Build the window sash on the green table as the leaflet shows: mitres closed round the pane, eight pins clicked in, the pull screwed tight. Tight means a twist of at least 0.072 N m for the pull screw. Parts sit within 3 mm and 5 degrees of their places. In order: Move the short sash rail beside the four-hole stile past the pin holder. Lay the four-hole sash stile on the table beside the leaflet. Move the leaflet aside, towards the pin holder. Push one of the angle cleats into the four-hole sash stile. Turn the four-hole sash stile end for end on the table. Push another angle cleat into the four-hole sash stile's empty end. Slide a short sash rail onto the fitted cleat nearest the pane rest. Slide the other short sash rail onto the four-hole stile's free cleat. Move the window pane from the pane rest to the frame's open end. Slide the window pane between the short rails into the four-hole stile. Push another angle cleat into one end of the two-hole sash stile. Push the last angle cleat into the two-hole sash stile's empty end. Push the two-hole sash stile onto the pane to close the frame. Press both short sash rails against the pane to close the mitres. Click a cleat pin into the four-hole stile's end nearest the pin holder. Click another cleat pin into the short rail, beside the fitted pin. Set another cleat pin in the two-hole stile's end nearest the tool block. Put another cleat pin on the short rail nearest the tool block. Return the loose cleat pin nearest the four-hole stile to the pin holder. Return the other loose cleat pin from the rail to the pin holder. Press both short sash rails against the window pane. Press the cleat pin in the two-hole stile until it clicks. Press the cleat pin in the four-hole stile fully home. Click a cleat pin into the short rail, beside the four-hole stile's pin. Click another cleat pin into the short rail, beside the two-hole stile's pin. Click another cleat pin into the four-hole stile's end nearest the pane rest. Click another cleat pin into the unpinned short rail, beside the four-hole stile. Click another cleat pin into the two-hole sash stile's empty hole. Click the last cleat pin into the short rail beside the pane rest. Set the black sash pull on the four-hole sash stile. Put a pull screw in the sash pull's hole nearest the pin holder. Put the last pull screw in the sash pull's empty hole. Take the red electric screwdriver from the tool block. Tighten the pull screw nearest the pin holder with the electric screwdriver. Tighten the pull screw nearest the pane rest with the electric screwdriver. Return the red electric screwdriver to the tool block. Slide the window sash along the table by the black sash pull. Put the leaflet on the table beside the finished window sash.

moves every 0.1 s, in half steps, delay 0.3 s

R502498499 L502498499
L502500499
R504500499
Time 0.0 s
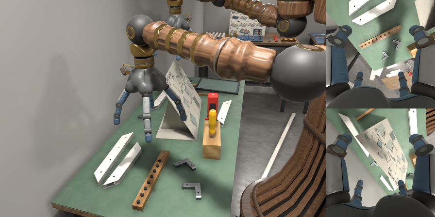C527 R515579563500600500501500400195t500390679i609500679m500609679r391500679e586523640 L486599428500600500499500600195t500610679i610500679m500390679r390500679e568541363

Re493498498 Le495498504
hold
Re493492498 Le495492504
Re494492500 Le495492504
R502498499e492488501 Le495488504
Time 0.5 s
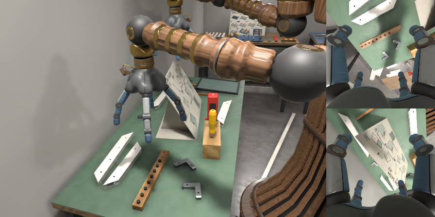C527 R516579563500600500502500400195t500390679i609500679m500609679r391500679e586523640 L486599428500600500499500600195t500610679i610500679m500390679r390500679e568541363

Re492488501 Le497490503
Re492486501 Le497488503
Re492486501 Le497486503
Re494484500 Le497484503
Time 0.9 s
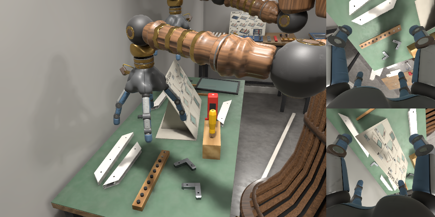C527 R516579563500600500502500400195t500390679i609500679m500609679r391500679e585520640 L486599428500600500499500600195t500610679i610500679m500390679r390500679e568538362

Re494488500 Le497488503
Re492490501 Le497488503
Re492484501 Le495484504
Re494480500 Le497484505
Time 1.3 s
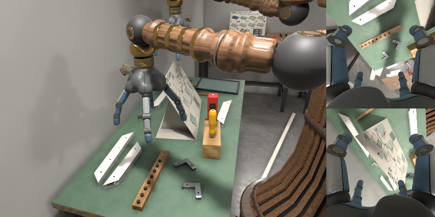C527 R515579563500600500502500400195t500390679i609500679m500609679r391500679e585516641 L486599428500600500499500600195t500610679i610500679m500390679r390500679e568535362

Re493484498 Le497484505
Re493488498 Le496486506
Re493490498 Le496488506
Re493490498 Le496488506
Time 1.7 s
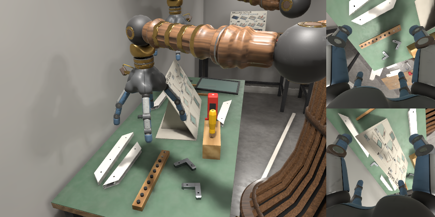C527 R515579563500600500502500400195t500390679i609500679m500609679r391500679e585512642 L486599428500600500499500600195t500610679i610500679m500390679r390500679e568531362

Re493490498 Le496488506
Re493488498 Le496488506
Re493488498 Le496488508
Re492484496 Le496484508
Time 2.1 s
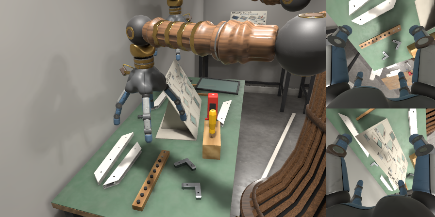C527 R515579563500600500502500400195t500390679i609500679m500609679r391500679e584509642 L486599428500600500499500600195t500610679i610500679m500390679r390500679e568527362

Re492488496 Le496488508
R502496499
Re494498496 Le497496505
L504496499
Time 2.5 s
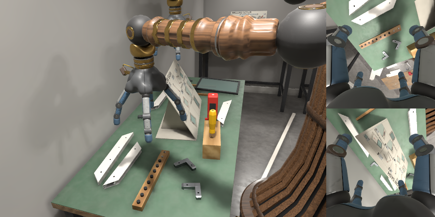C527 R516579563500600500502500400195t500390679i609500679m500609679r391500679e584505643 L486599428500600500499500600195t500610679i610500679m500390679r390500679e568523362

hold
hold
hold
hold
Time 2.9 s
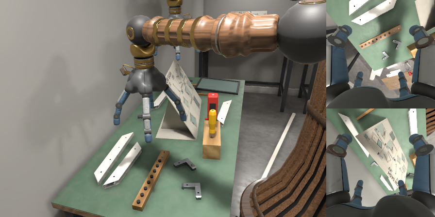C527 R515579563500600500502500400195t500390679i609500679m500609679r391500679e584504643 L486599428500600500499500600195t500610679i610500679m500390679r390500679e568522362

hold
L503498497 B500500499
L504498494 B500500498
L507498489500498500500 B500500496
L508498485 B500500494
L511498482500496500500 B500500493
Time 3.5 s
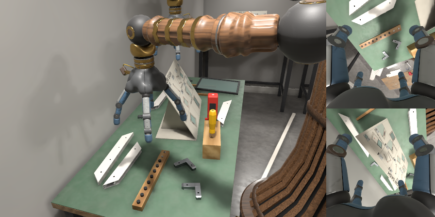C527 R516579564500600500501500400195t500390679i609500679m500609679r391500679e584504643 L486599428500600500499500600195t500610679i610500679m500390679r390500679e568522362

L512498479 B500500492
L512498473500496500500 B500500490
L512498468500494500500 B500500488
L515498467500494500500 B500500487
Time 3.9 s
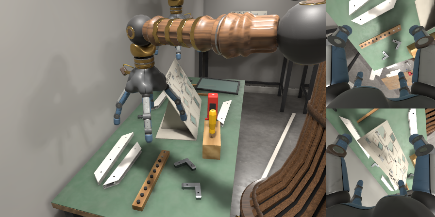C527 R517579567500600500500500400195t500390679i609500679m500609679r391500679e586504644 L487599428500600500498500600195t500610679i610500679m500390679r390500679e568522361

L516498464500494500500 B500500486
L517498461500494500500e518496480 B500500485
L519498456500494500500e523496476 B500500483
L519498453500494500500e524500475 B500500482
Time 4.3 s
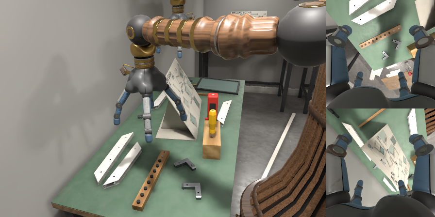C527 R520579572500600500496500400195t500390679i609500679m500609679r391500679e592504647 L486599427500600500498500600195t500610679i610500679m500390679r390500679e567523360

L522498451500492500500e526502474 B500500481
L523498448500492500500e527500472 B500500480
L522498448500492500500 B500500479
L523498446499492498500 B500500479
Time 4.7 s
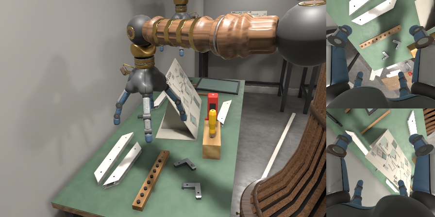C527 R524579580500600500490500400195t500390679i609500679m500609679r391500679e600504651 L486599427500600500499500600195t500610679i610500679m500390679r390500679e567522359

L524498443499492498500 B500500478
L525498441500490500500 B500500477
L524498441500490500500e532500471 B500500477
L525498439500490500500e533494469 B500500477
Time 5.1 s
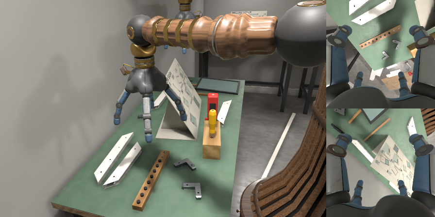C527 R530579590500600500484500401195t500390679i609500679m500609679r391500679e610504655 L487599427500600500499500600195t500610679i610500679m500390679r390500679e566522358

L525498441500490500500 B500500476
L526500439500492500500 B500501476
R503498501 L525498440499492498500 B500501476
L526498439499490498500 B500500476
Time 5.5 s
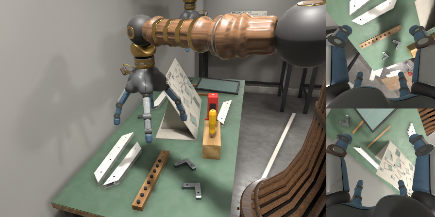C527 R537579600500600500477500403195t500390679i609500679m500609679r391500679e621504660 L486599427500600500498499600195t500610679i610500679m500390679r390500679e565522357

L526498440500490500500e537494469 B500500476
L526498441500490500500 B500500477
L526498442499490498500 B500500477
L524498443500492500500 B500500477
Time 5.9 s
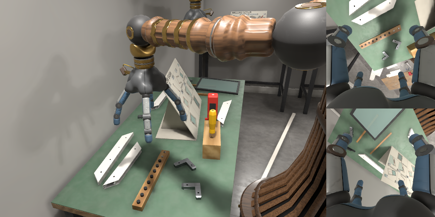C527 R546579609500600500470500405195t500390679i609500679m500609679r391500679e634504663 L486599427500600500499500600195t500610679i610500679m500390679r390500679e564523357

L522498445500492500500 B500500478
L523498446499492498500 B500500479
L523498448499492499500e533496476 B500500479
L522498450500492500500e529492479 B500500480
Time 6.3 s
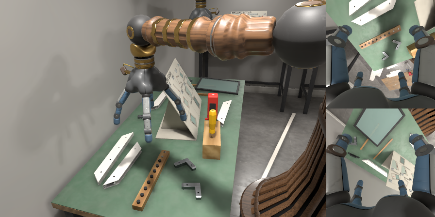C527 R554579618500600500463500407195t500390679i609500679m500609679r391500679e646504665 L486599428500600501499499600195t500610679i610500679m500390679r390500679e564522357

L520498454500492500500 B500500482
L519498456500494500500 B500500483
L518496459499494501500 B500500483
L516498463499494501500 B500500485
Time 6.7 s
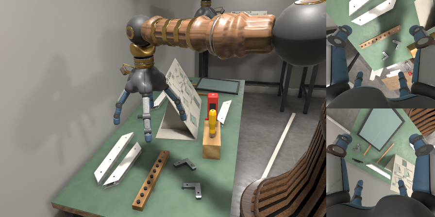C527 R562579625500600500457500410195t500390679i609500679m500609679r391500679e657504667 L486599428500600500499500600195t500610679i610500679m500390679r390500679e564522357

L516498466500494500500 B500500486
L514498470500494500500 B500500488
L513498474499496499500 B500500489
L511498475499496499500 B500500490
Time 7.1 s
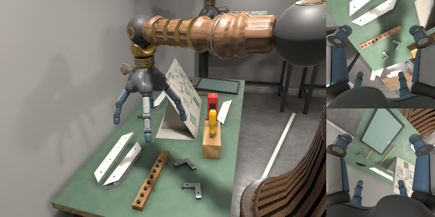C527 R569579631500600500453500412195t500390679i609500679m500609679r391500679e666504667 L486599428499600500499500600195t500610679i610500679m500390679r390500679e564522358

L510498479500496500500 B500500492
L509498484e507494495 B500500494
L508498488500498500500 B500500495
L506498492 B500500496
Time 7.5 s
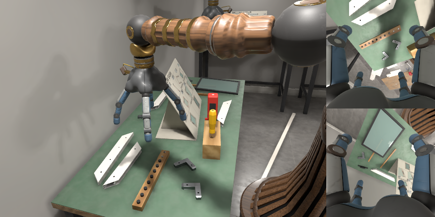C527 R573579634500600500450500413195t500390679i609500679m500609679r391500679e672504667 L486599428500600500499500600195t500610679i610500679m500390679r390500679e564522358

hold
hold
hold
E509501
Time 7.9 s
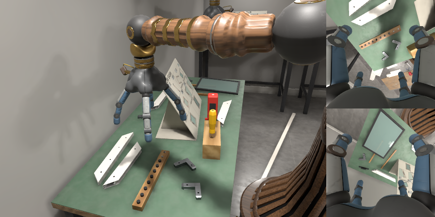C527 R575579635500600500449500414195t500390679i609500679m500609679r391500679e675504667 L486599428500600500499500600195t500610679i610500679m500390679r390500679e564521359

E532503
E563505
E588507
E595507
E580506
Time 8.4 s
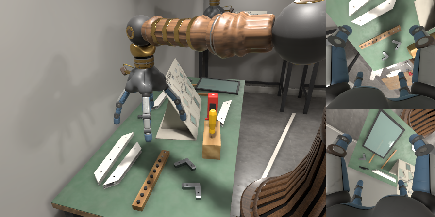C527 R575579635500600500449500414195t500390679i609500679m500609679r391500679e675504667 L486599428500600500499500600195t500610679i610500679m500390679r390500679e564521359

E550504
hold
hold
hold
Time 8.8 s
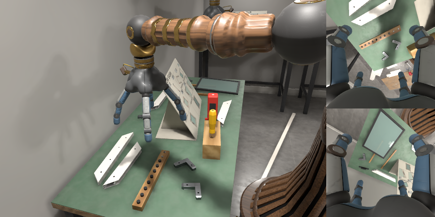C527 R575579635500600500449500414195t500390679i609500679m500609679r391500679e675504667 L486599428500600500499500600195t500610679i610500679m500390679r390500679e564521359

hold
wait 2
L500506504500516500500t500497500i497500500m500503500r504500500
L493516509500536500500t500491500i491500500m500509500r509500500
L487526516500554500500t500488500i488500500m500512500r512500500
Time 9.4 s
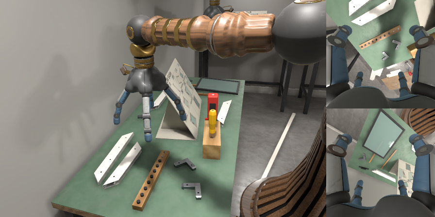C527 R575579635500600500449500414195t500390679i609500679m500609679r391500679e675504667 L486599428500600500499500600195t500610679i610500679m500390679r390500679e564521359

L484534519500568500500t500490500i489500500m500511500r511500500e470510522
L480538521500576500500t500493500i489500500m500511500r511500500e470508522
L480538521501580502500t500495500i489500500m500511500r511500500e467506526
L481538522501580502500t500495500i489500500m500511500r511500500e471512524
